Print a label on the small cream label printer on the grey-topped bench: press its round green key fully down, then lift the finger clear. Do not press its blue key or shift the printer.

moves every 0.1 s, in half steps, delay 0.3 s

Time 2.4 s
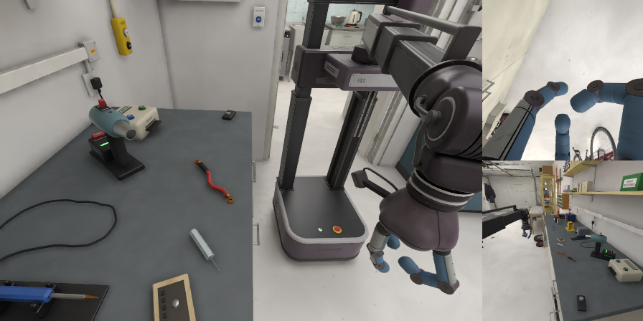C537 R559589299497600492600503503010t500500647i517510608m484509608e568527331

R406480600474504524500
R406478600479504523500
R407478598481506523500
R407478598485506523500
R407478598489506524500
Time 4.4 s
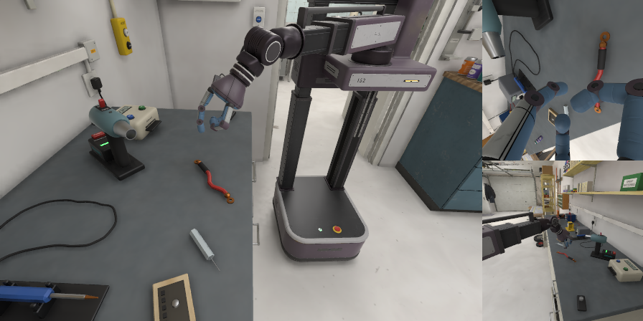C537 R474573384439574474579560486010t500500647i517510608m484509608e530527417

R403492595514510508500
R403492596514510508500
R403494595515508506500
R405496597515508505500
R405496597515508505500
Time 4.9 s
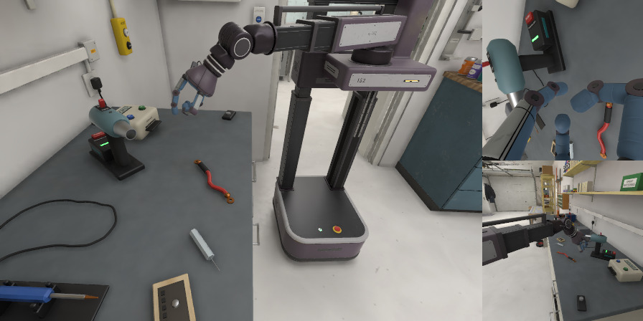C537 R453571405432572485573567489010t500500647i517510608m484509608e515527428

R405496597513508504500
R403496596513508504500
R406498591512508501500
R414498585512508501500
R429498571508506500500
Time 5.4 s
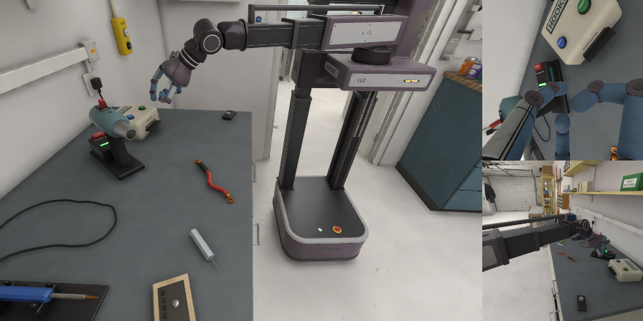C537 R431571427429570497570571492010t500500647i517510608m484509608e496527439

R444498556506504500500
R465498535504502501500
R482498518
hold
R500500500
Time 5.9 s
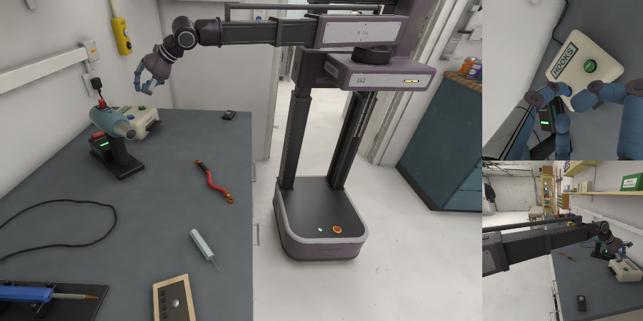C537 R414570444428570505569572494010t500500647i517510608m484509608e482527448

R500500500
hold
R500506500
R500520500e501520498
R500540500e499538498
R500554500e498550499
R500560500e496556499
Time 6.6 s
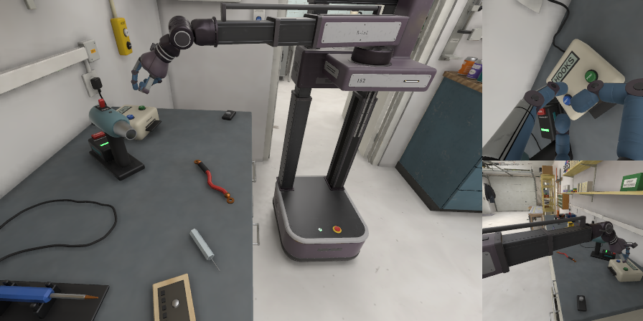C537 R413571445428569506569572494010t500500647i517510608m484509608e481529448

R500556500e501556498
R500542500e501542498
hold
hold
hold
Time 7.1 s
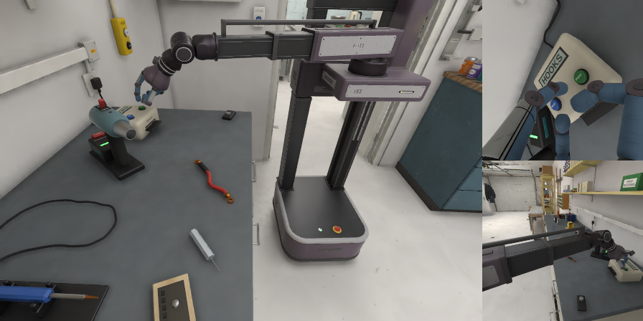C537 R413583445428569506569572494010t500500647i517510608m484509608e481540448

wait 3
R499502504501502498500
R498502508
R497504510
R497504512501500496500
R497504510
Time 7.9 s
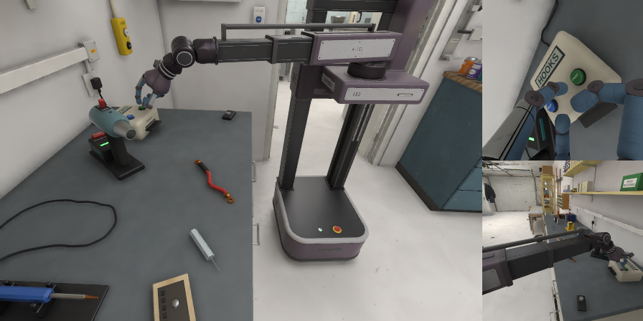C537 R413584445428570506569572494010t500500647i517510608m484509608e481541449

R497506510499500496500
R497506510499500496500
R495506509499500496500
R496508507500500494500
R496508505500500494500
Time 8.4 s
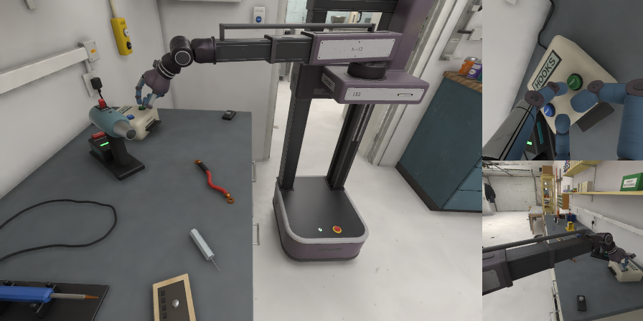C537 R412585448430571507571570494010t500500647i517510608m484509608e479541450

R499510504498500491500
R499510502
R500510500498500491500
R500510500500500492500
R498510499500500492500
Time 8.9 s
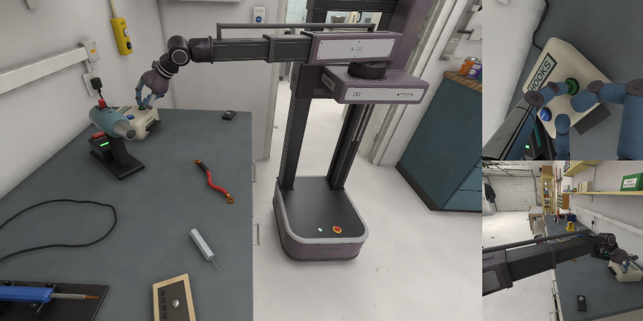C537 R412587449434575506574567493010t500500647i517510608m484509608e476541452

R498510499500500494500
R496510501498500493500t500502499
R498500499500500500500t500503499
R498498499501500502500
Rt500504499
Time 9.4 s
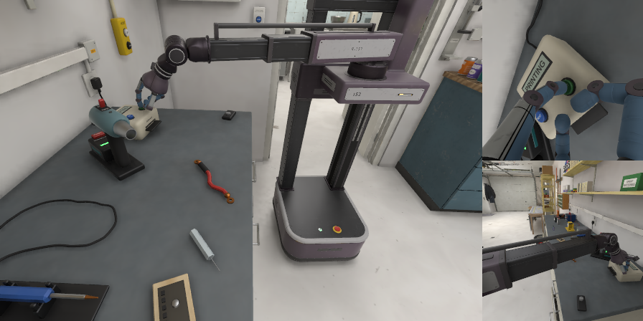C537 R412588449437578506577563493011t500498647i517510608m484509608e474541452

hold
Rt500504498
Rt500504498
R498504499t500505498
R498506499499500498500t500505498
R498508499499500496500
R498508499t500505497
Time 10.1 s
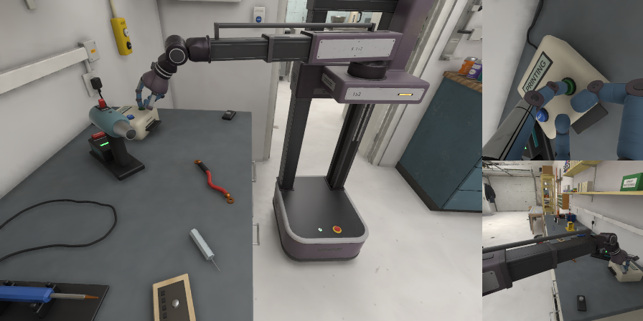C537 R412588449436577506577564494010t500499648i517510608m484509608e475541452

R496510499500500494500
R496510499500500494500
R496510501498500493500t500506496
R496512501498500493500t500507496
R496514501498500491500t500508496
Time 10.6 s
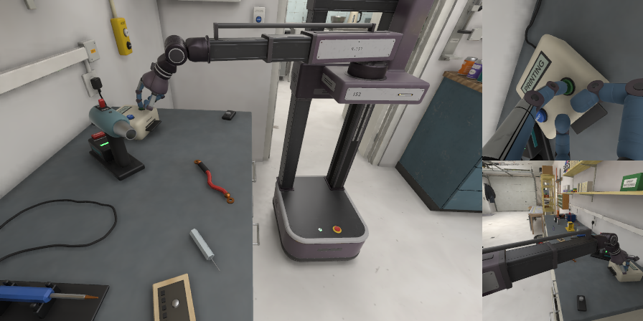C537 R412588449438578505578562494011t500498648i517510608m484509608e474541452

R496504499500500500500
Rt500509496
hold
Rt500510495
Rt500510495
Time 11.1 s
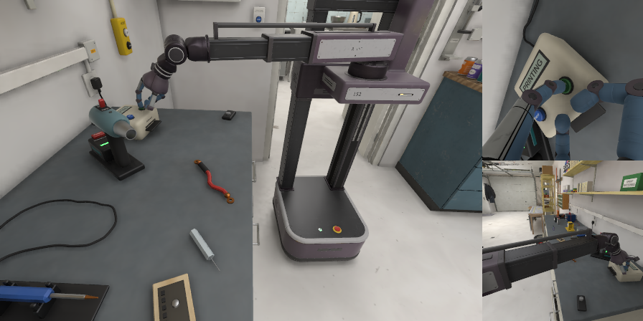C537 R412589449437578505578563493011t500497648i517510608m484509608e474541452

Rt500510495
R498502499501500498500t500510495
R501488498502500509500t500510495
R502472499502502521500t500510495
R513454498503502532500
R526442497504500537500t500501499
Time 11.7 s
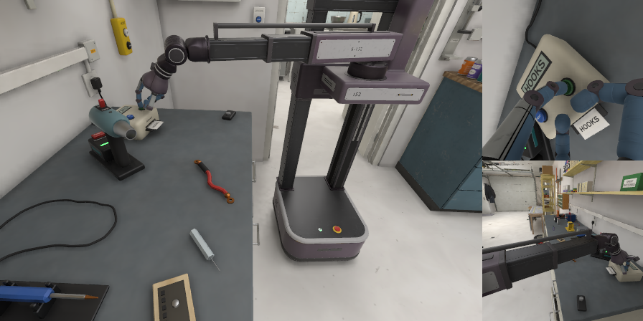C537 R412588449437577505577563494010t500499647i517510608m484509608e475541452

R547442495504500537500t500494503
R562448495503500532500t500492504
R566462494501500523500
R560474495502500515500
R539486495
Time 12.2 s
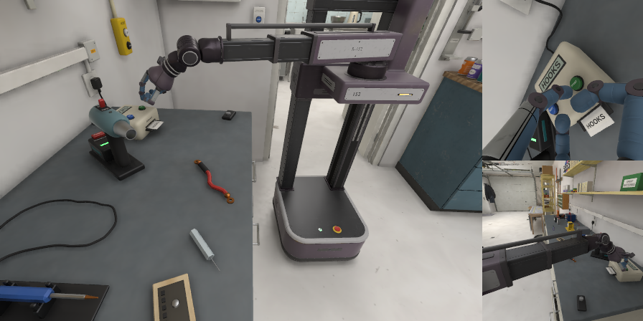C537 R416578449421560507560580495012t500504644i517510608m484509608e492541451

hold
R504498499
hold
hold
hold
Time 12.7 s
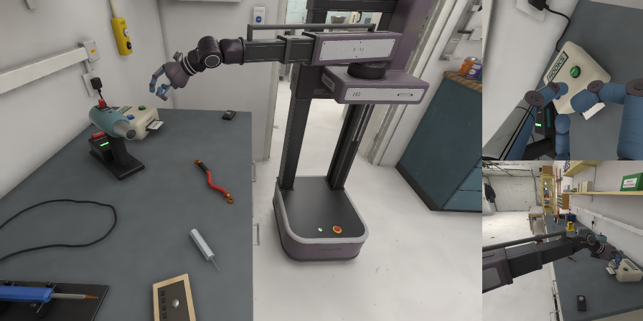C537 R426573448415553508552585496010t500500646i517510608m484509608e502541450

hold
hold
hold
hold
hold
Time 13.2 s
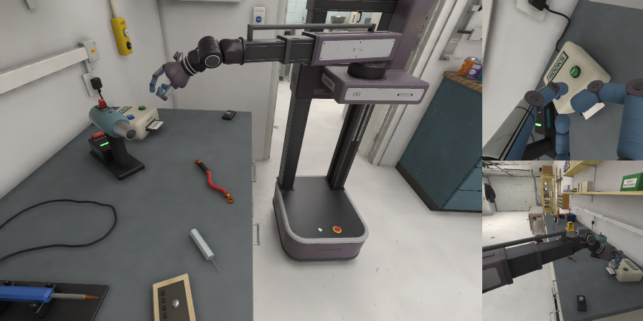C537 R426573448415553508553585496010t500500646i517510608m484509608e502541450

hold
hold
hold
hold
hold
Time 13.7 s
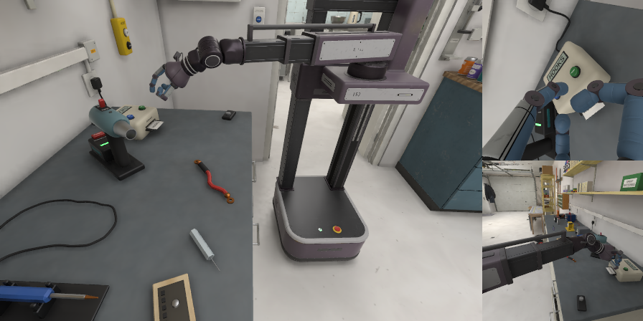C537 R426573448415553508553585496010t500500646i517510608m484509608e502541450

done
